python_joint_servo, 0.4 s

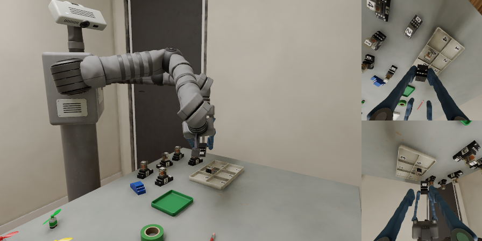R joints 102 -15 118 112 52 139 135, 489 -304 160, 33 67 -67, -94 30 -16, 42. L joints 88 -8 -95 63 123 -88 160, 526 -199 134, -4 -22 -97, 91 -42 6, 29. Camera 222 -1122 444, 21 95 -21, 98 -22 0
right.servo_j([1.776, -0.266, 2.051, 1.958, 0.909, 2.431, 2.357])
right.gripper.move(0.042)
left.servo_j([1.544, -0.139, -1.652, 1.100, 2.146, -1.539, 2.801])
left.gripper.move(0.029)

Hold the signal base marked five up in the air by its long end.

right.servo_j([1.748, -0.258, 2.118, 1.951, 0.943, 2.474, 2.430])
left.servo_j([1.552, -0.143, -1.659, 1.106, 2.123, -1.516, 2.837])
left.gripper.move(0.000)
